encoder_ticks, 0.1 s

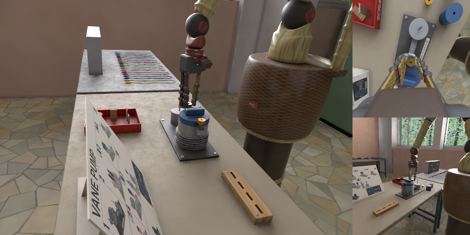R joints 7 15 42 98 1 24 81, 514 -58 156, 1 0 -100, -100 -1 -1, 34. Torso joints 357. Base. Camera 1084 655 515, -53 -73 -43, -83 56 7
2129,2216,2525,3165,2057,2323,2975,34,357,0,0,2048

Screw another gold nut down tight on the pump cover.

2128,2217,2525,3164,2050,2327,2635,34,357,0,0,2048
